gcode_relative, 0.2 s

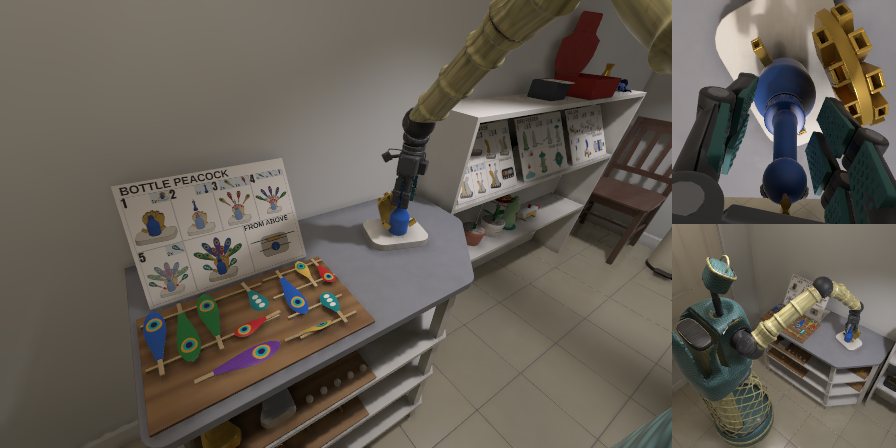R 858 -433 934, 1 2 -100, 57 -82 -1, 51. Base. Camera 204 158 1376, 74 -40 -54, -45 -89 4

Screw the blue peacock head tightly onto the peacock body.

G91 G1 X-0.3 Y0.3 Z6.4 A-0.2 B-0.3 C2.0 S67.7
